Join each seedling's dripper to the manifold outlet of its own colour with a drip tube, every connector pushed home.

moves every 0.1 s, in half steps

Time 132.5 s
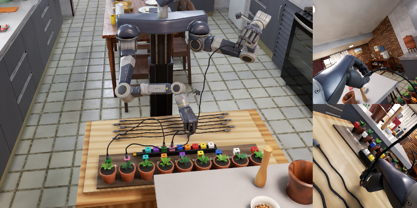C535 R543768574502600490543490410000t516537624i523550625m506553626r490541560l478540554e455736621 L589648567449567446517570569007t515464624i523442625m506442625r490457556l478458551e628695656

R487458498497502498500 L526560508514500507500
R476444496492502497500e480484491 L535578509518500510500e507544522
R463434494486502495500e467486492 L539588510519500511500e504550527
R451428493485504494500e460490499 L538592511519502511500e503552524
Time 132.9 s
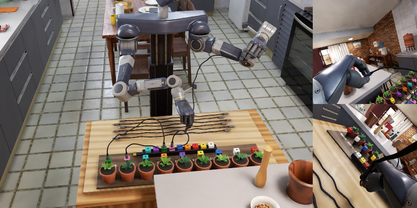C535 R537756572504598483541482411000t516537624i523550625m506553626r490541560l478540554e451734619 L597666569444569455512561578007t515464624i523442625m506442625r490457556l478458551e629705661

R445426492483504493500e457494502 L534592511521502512500
R445426489481504492500e457492502 L529594510522500510500
R452424489481504492500e464488500 L522596510522500510500
R460420492483504493500e473482496 L516600508521500512500
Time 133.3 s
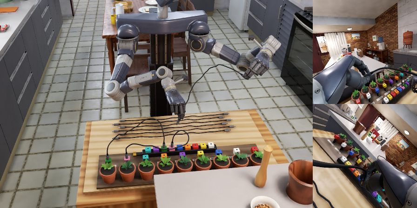C535 R527739569509595469537468413000t516537624i523550625m506553626r490541560l478540554e442732620 L603687571437570466508549587007t515464624i523442625m506442625r490457556l478458551e629716666

R468416493483504493500e481478492 L512600508521500512500
R476412493481504492500e489474488 L506602509522500510500
R480412494481504492500e493470486 L502600508522500510500
R483412493483506493500 L493598507521500512500
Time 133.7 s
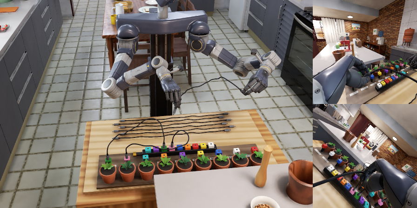C535 R522720567513589456532454417000t516537624i523550625m506553626r490541560l478540554e438726618 L605710573431569478504535594007t515464624i523442625m506442625r490457556l478458551e626726670

R488410492483506493500 L482598505521500512500
R496410495481504492500 L476600503522500510500
R503412495481504492500e512460482 L473600504522500510500e479536510
R511412495481504492500e519454479 L469596506521500512500e478534511
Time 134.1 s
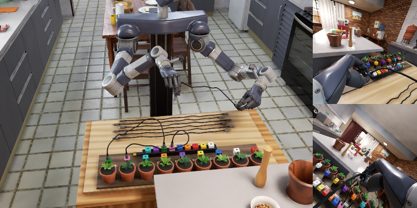C535 R522700564516581444527442423000t516537624i523550625m506553626r490541560l478540554e440719614 L599732574425565489501519598007t515464624i523442625m506442625r490457556l478458551e621736673

R515412496481504492500e523456480 L465594505519498511500e474536509
R518412498483504493500e528456483 L458592505516500508500e471536507
R521414497485504494500e533454484 L447586503513500506500e469536506
R527416496485502494500e537452484 L440582503511500505500e467536506
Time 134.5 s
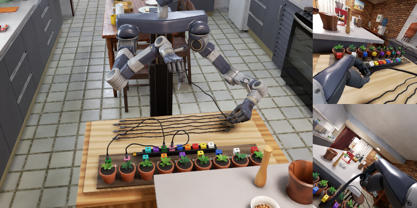C535 R527681563518573434522432430000t516537624i523550625m506553626r490541560l478540554e447708610 L590752574421561496500508600007t515464624i523442625m506442625r490457556l478458551e614744675

R534418496487502494500e543448486 L437580503511500505500e467536506
R540420498491502496500 L440578503509500504500e468532505
R543420500492502497500 L450570502508500503500e471526504
R543422500491502496500 L464558502506500502500e474518502
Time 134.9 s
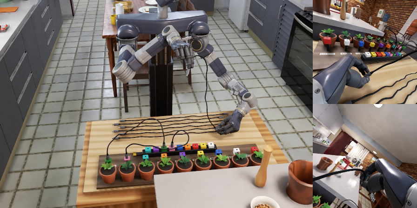C535 R537663562519568429519427435000t516537624i523550625m506553626r490541560l478540554e457696607 L578768575419558500500501600007t515464624i523442625m506442625r490457556l478458551e607751677

R540428501491502496500 L479542503e483510500
R533440501 L491528503e491506499
R522456500495500497500 L496518502e496504499
R512472501 L499508502500500500500t502489496i499506498m500505498e499500497
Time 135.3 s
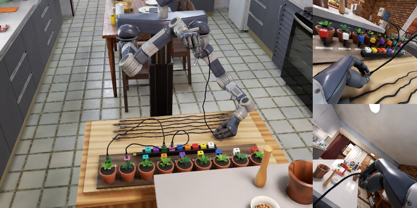C535 R544652561520565426517424438000t516537624i523550625m506553626r490541560l478540554e466687608 L576774575418558500500500600007t515464624i524442625m506442625r490457556l478458551e604753677

R502482501 Lt500498500i500501500m500501500
R498488503 Lt500501500i500499500m500499500
L499494502499500494500t500502500i500497500m500497500
L502490501497502486500t500499500i500499500m500499500
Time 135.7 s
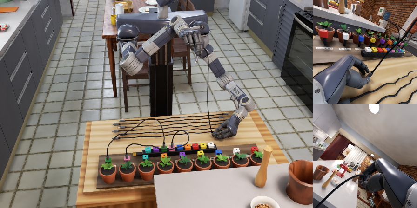C535 R544650561520564426517423438000t516537624i523550625m506553626r490541560l478540554e467685608 L577774575419559500500500600009t515465625i524441625m506440625r490457556l478458551e605753677

R496498502 L504484501496506478500t500507500i500493500m500493500r500500503l500501501
L507480500495506472500r500501504l501502505
L507478500494508469500t500507500i500494500m500495500r500504505l501501504
L504480501494508467500m500498500r500502505l500501503
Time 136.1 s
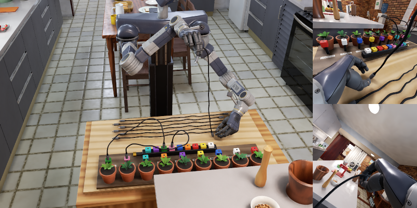C535 R544650561520564426517423438000t516537624i523550625m506553626r490541560l478540554e467685608 L579771575432573501505503600023t515472625i524434625m506434625r490459560l478460555e608750676

L499484502494508467500m500499500r500500504l500500502
L496488502494508467500r500499503e520478492
L494492501494508467500r500500502l501500502e521478490
Ri500499500 L493492500495506468500r500500502
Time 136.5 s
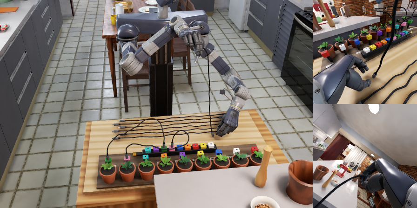C535 R544650561520564426517423438000t516537624i523550625m506553626r490541560l478540554e467685608 L580769574455590501513505599025t515473625i524433626m506433625r490459565l479460557e613746675

L492492502495506468500l500500502
Rt500505498i500499499 L492492502494508467500r500500501l500500502
Rm500496498 L492494502494508467500
Rt500506498 L493494503495508468500
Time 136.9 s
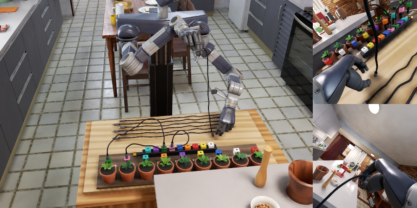C535 R544650561520564426517423438000t516537624i523549624m506553625r490541560l478540554e467685608 L579768574479598499520505598025t515473625i524433626m506433625r490459566l479461559e615743673

L493494503494508469500
Rr500501499 L493496503495506472500
Rm500495498 L494496501496504481500
Ri500499500l500500499 L496496502498502489500
